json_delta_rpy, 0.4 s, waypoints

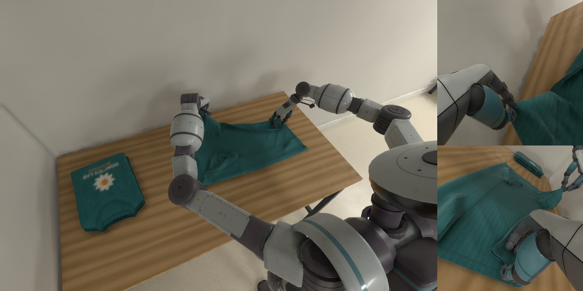R 812 -258 24, 0 0 -100, 3 100 0, 36, tips 22 30 153, 29 85 155, 6 86 154. L 977 196 131, 16 2 -99, -72 69 -10, 0, tips 22 -52 152, 30 -71 155, 6 -63 153. Base. Camera 99 501 1080, 53 -26 -81, -40 -92 3

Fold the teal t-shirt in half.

{"right": {"position": {"x": 0.2, "y": -0.3, "z": -2.3}, "rotation": {"roll": -0.3, "pitch": 0.0, "yaw": 0.0}, "grip": 0.31, "thumb": {"thumb_x": 0.3, "thumb_y": 0.3, "thumb_z": 0.1}, "index": {"index_x": 1.0, "index_y": 2.3, "index_z": -0.2}, "middle": {"middle_x": 0.0, "middle_y": 0.6, "middle_z": 0.4}}, "left": {"position": {"x": -46.3, "y": 12.4, "z": 39.1}, "rotation": {"roll": -2.3, "pitch": 0.9, "yaw": 10.2}, "thumb": {"thumb_x": 3.6, "thumb_y": -28.1, "thumb_z": -12.9}, "index": {"index_x": -1.5, "index_y": 24.2, "index_z": -9.8}, "middle": {"middle_x": 0.8, "middle_y": 8.3, "middle_z": -3.9}}, "base": {"forward": 0.0, "left": -0.2, "turn_left": 0.0}}
